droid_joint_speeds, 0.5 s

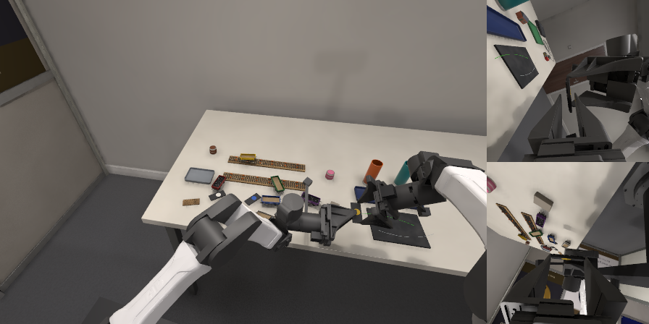R joints 2 39 63 69 43 -98, 536 -188 150, 8 74 -67, -96 -13 -25, 61. L joints 35 62 85 -62 40 -101, 535 -160 137, 9 -99 6, -25 3 97, 24. Camera 35 23 714, 72 20 -66, 27 -96 0

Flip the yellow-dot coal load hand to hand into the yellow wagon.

[0.00, 0.00, 0.00, 0.00, 0.00, 0.00, 0.24, 0.00, 0.00, 0.00, -0.01, -0.01, -0.01, 0.80]
